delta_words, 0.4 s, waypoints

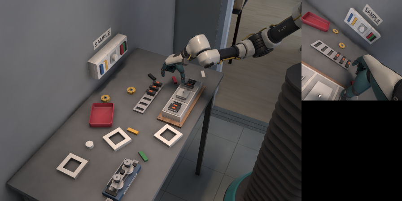R 99 956 1181, 0 100 -1, -89 1 46, 58, tips 15 -4 124, 15 94 126, 6 44 74, -10 40 66, -21 39 59. Base. Camera 1042, 0 68 73, 100 0 0

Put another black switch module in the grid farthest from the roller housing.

R left 79 down 28 near 2 tipaway 0 close 3t500503500i500500500m500500500r500500500l500500500 B500500500
